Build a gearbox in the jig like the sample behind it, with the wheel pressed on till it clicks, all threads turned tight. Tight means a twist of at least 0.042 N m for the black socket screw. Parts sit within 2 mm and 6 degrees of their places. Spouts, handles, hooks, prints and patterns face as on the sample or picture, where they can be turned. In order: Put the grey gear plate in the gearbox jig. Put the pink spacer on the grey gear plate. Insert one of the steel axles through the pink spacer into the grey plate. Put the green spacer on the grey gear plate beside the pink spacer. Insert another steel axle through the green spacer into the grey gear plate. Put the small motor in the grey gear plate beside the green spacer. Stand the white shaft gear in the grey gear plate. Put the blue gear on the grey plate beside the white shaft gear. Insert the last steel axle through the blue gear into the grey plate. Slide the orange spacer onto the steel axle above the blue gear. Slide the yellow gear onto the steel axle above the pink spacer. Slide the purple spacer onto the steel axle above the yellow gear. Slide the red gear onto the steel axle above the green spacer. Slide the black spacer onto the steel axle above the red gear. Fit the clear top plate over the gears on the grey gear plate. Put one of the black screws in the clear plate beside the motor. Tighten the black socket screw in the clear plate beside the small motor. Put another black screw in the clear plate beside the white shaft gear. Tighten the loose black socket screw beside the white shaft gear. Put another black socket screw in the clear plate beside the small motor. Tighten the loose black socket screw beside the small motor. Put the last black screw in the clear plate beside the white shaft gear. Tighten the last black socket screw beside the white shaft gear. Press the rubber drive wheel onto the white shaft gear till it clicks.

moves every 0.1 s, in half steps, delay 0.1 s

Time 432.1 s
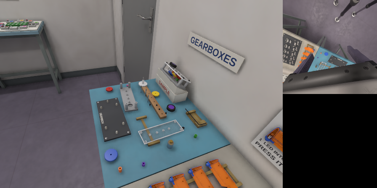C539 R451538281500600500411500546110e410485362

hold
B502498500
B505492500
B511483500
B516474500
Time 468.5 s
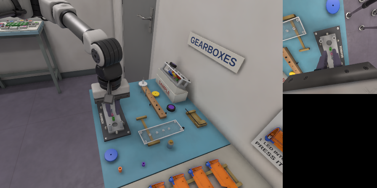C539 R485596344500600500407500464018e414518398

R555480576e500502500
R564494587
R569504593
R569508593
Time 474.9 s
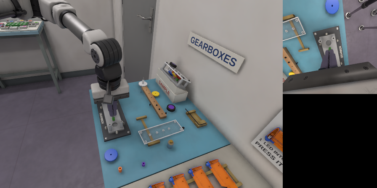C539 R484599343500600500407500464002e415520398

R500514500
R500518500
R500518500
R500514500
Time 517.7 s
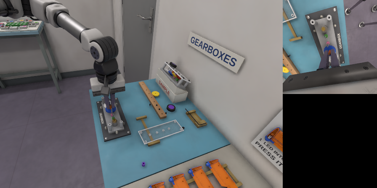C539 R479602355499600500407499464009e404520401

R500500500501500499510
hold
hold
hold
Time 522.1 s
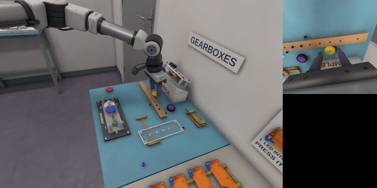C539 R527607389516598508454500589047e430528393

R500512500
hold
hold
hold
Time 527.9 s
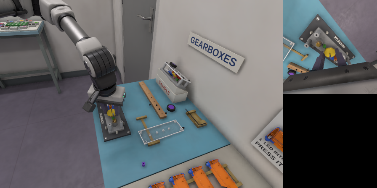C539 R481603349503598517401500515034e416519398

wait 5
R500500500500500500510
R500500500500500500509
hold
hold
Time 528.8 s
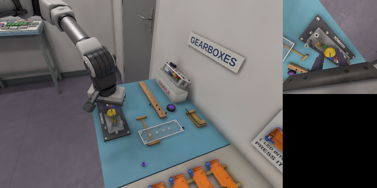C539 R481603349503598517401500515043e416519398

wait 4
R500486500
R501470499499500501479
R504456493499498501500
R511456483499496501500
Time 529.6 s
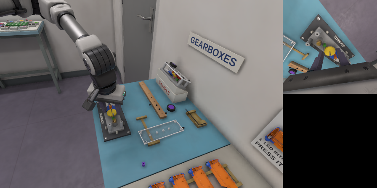C539 R482599348502599517401500515043e416516398

R527468459497488500500
R544486435493482502500
R556506416490478502500
R563518408489476500500
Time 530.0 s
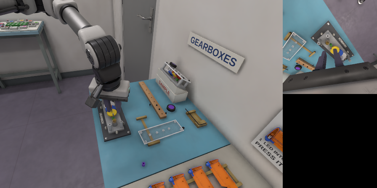C539 R488594339500599514400499506022e429517393

R563524406490474499500
R564526407490476499500
R561528407490476499500
R560526411489476498500
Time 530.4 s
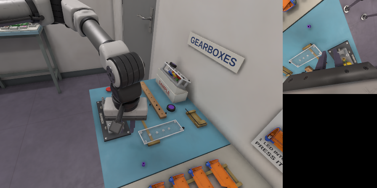C539 R501599320498600507401499489022e446524383

R552526423491480498500
R540524439493484496500
R525522461496490496500
R516516480497494497500e512524484
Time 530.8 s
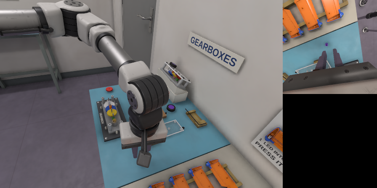C539 R511604305500600501403500475022e456530374

R507510493e505516491
hold
R500500500500500500500
hold
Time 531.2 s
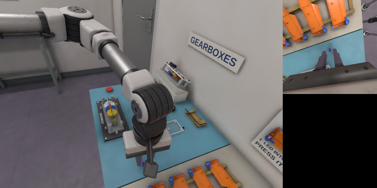C539 R512606303500600500403500474022e456532373

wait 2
R500506500
R500514500
R500520500
R500522500
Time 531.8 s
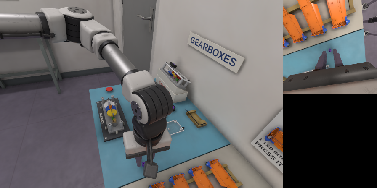C539 R512607304500600500403500474022e456533373

R500518500
R500510500
R500504500
hold
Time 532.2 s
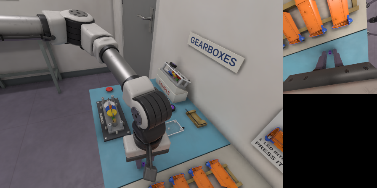C539 R512610304500600500403500474022e456534373

R500500500500500500486
hold
hold
hold
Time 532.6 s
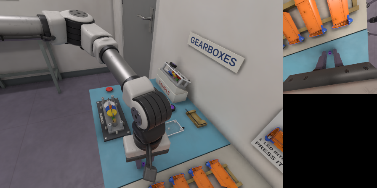C539 R512610304500600500403500474012e456534373

hold
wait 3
R496486504
R491470513
R476456538500498500500
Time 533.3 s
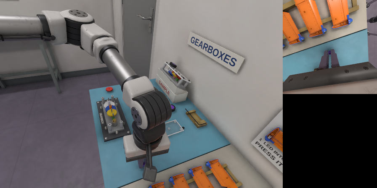C539 R512608304500600500403500474009e455532374

R459452563500496500500
R445454583500494500500
R437462592500494500500
R436468596500492500500
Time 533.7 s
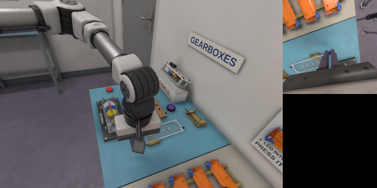C539 R503599317500600500404500471009e441526386

R436472596
R437474594500494503500
R438478590500494503500e396484542
R447486579500494500500e406492531
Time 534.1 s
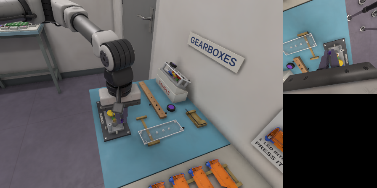C539 R490594336500600500406500467009e420521397

R456498565500496500500
R472508542
R485514522501498501500
R495512506
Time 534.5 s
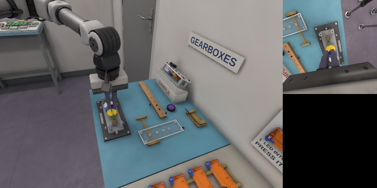C539 R482593348500600500406500465009e408521400

hold
hold
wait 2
R501502501
hold
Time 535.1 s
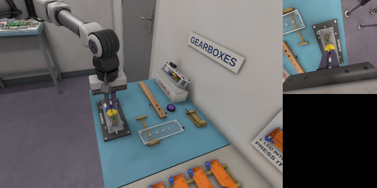C539 R481595348500600500407500464009e408522400

R500504500
R500508500
R500512500
R500512500
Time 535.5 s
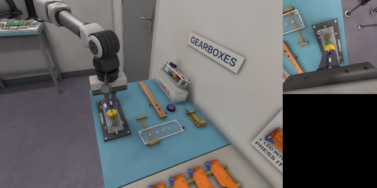C539 R482596349500600500407500464009e409522400

R500512500
R500512500
R500512500
R500512500
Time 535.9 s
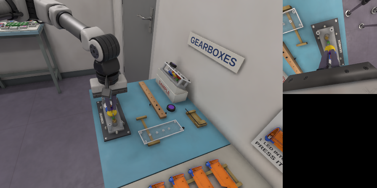C539 R482598349500600500407500464009e409524400

R500512500
R500512500
R500512500
hold
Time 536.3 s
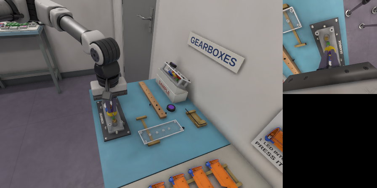C539 R481601349500600500407500464009e409525400

hold
R500500500
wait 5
R500500500500500500509
hold
hold
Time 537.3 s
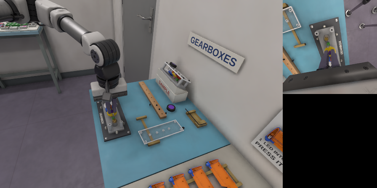C539 R482601349500600500407500464009e409525400

hold
hold
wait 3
R500488500
R499472501500500500525
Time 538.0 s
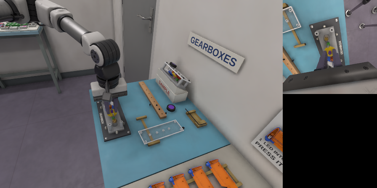C539 R482601349500600500407500464018e409525400

R497458506
R496456516
R490466540
R483480569
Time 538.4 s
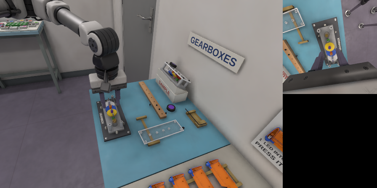C539 R481592352500600500407500464043e405520400

R478496591
R477508601
R474518604
R474522604
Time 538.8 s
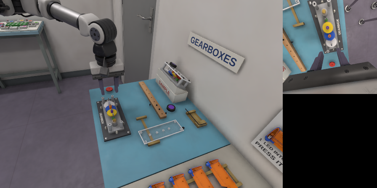C539 R476593372500600500407500464043e392519402

R476528600500500500500
R478534591
R483540571
R488542551
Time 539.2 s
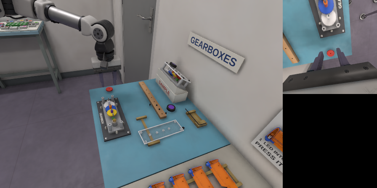C539 R471600390500600500407500464043e383522401

R493536529
R498526511
R500514503
hold
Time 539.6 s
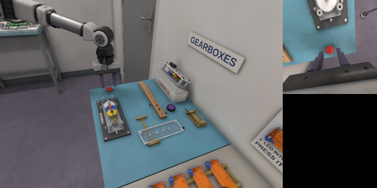C539 R470605394500600500407500464043e383525401

hold
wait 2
R500506500
R500512500
R500518500e500518500
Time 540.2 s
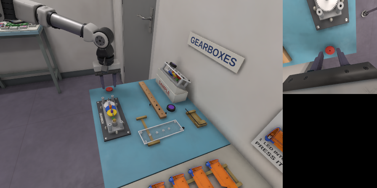C539 R470607394500600500407500464043e383526401

R500520500
R500518500
R500510500
hold
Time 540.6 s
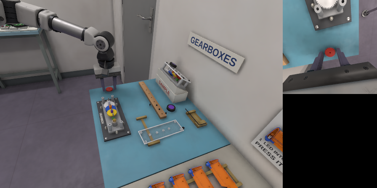C539 R470610394500600500407500464043e383528401

hold
hold
R500500500500500500483
hold
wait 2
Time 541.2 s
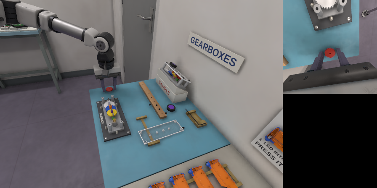C539 R470610394500600500407500464034e383529401

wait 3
R500500500500500500496
hold
hold
R500486500
R500470497
R502452491
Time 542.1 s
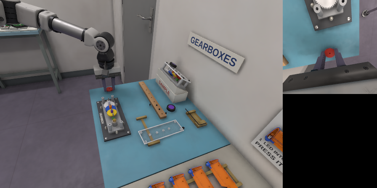C539 R470608394500600500407500464030e383527401

R506444479
R514444450
R519452420
R526460401
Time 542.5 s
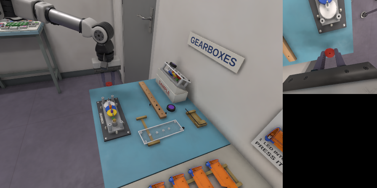C539 R472598387500600500407500464030e385521401

R527468394
R527474391
R527476391
R528482393
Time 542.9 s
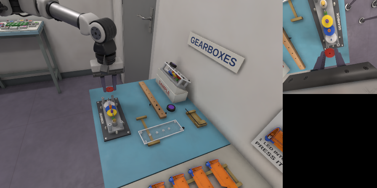C539 R478591365500600500407500464030e398518401

R527490397
R522506414
R517520434
R510526463
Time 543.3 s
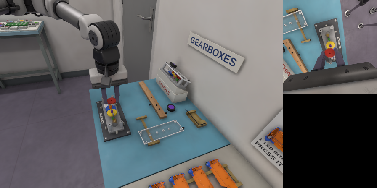C539 R483591346500600500407500464030e412518399

R505522483
R501514496
hold
hold
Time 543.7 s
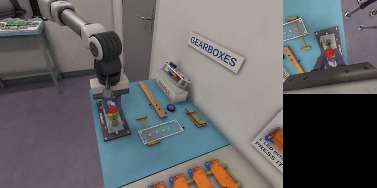C539 R484594343500600500407500464030e414520398

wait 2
R499500501
hold
R499504501
R500508500
R500512500
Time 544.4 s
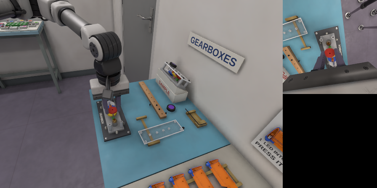C539 R484595343500600500407500464030e414521399

R500512500
R500512500
R500512500
R500514500
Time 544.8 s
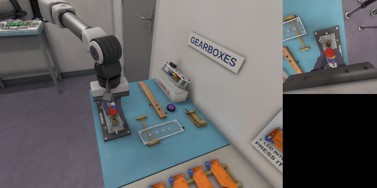C539 R484597343500600500407500464030e414522399

R500512500
R500512500
R500512500
R500512500
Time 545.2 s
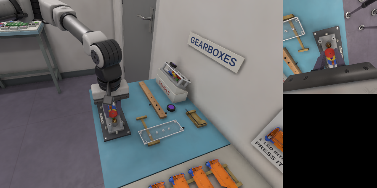C539 R484600343500600500407500464030e415523398

R500512500
R500510500
R500506500
hold
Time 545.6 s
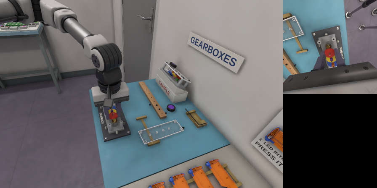C539 R484602343500600500407500464030e415524398

hold
hold
R500500500500500500510
hold
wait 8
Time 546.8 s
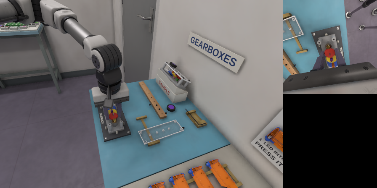C539 R484602343500600500407500464040e415524398

hold
hold
R500484500e497502500
R501468499500502500483e496490502
R510458498500506500500
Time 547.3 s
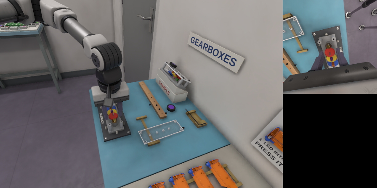C539 R484599343500600500407500464040e414524399

R523462499500514500500
R538476500500524500500
R550488499500532500500
R557500498500538500500
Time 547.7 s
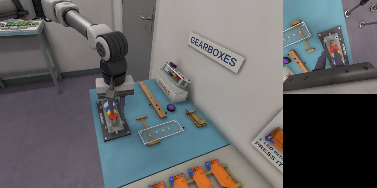C539 R490594343500600500402500479023e419521397

R561506496500540500500
R561510496500540500500
R561510499500540500500
R561512499500540500500
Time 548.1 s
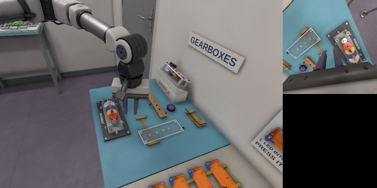C539 R503595342499600500400499507023e429522393

R559512498501540499500
R561512496501540499500
R559510498499540499500
R559510498499538499500
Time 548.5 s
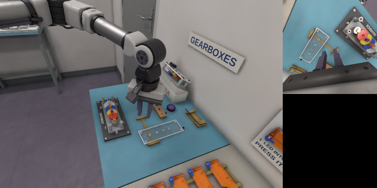C539 R515597342500600500406500535023e439524388

R561512499501538499500
R562512498501540499500
R559512498500540500500
R559510498500540500500
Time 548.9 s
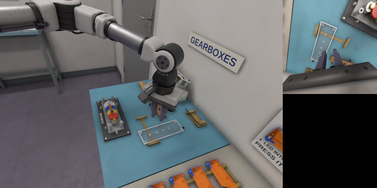C539 R528600341500600500419500559023e448526382

R559510498501540499500
R561510496501540499500
R559512498500540500500
R559512498499540499500
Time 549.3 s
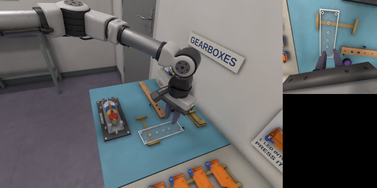C539 R540602341500600500439500579023e457529373

R557512498499538499500
R551514498501532499500
R542514498501526499500
R528516499501518499500
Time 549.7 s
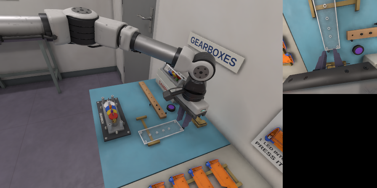C539 R550604340500600500459500591023e464531364

R517514499500512500500
R507510501
hold
R500500500
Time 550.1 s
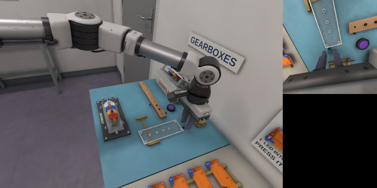C539 R553606340500600500464500593023e466533362

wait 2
R500502500
R500508500
R500512500
R500512500
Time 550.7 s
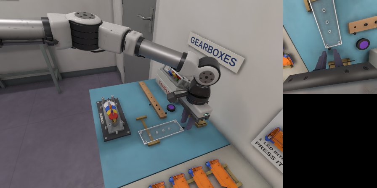C539 R553607340500600500464500593023e466533361

R500512500
R500512500
R500510500
hold
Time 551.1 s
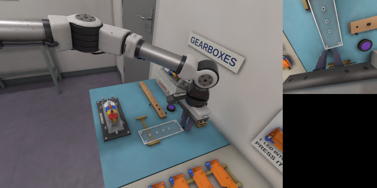C539 R553610340500600500464500593023e466535361

hold
R500500500500500500486
hold
hold
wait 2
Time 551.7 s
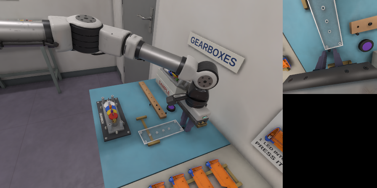C539 R553610340500600500464500593010e466535361

hold
hold
R499500499500500500497
hold
R500500500
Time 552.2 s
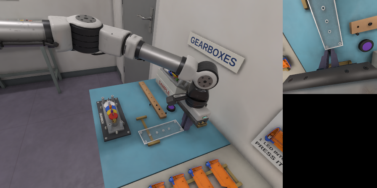C539 R553610340500600500464500593009e466535361

hold
hold
R497490500500498500500
R494476500500496500500
R482464502500488500500
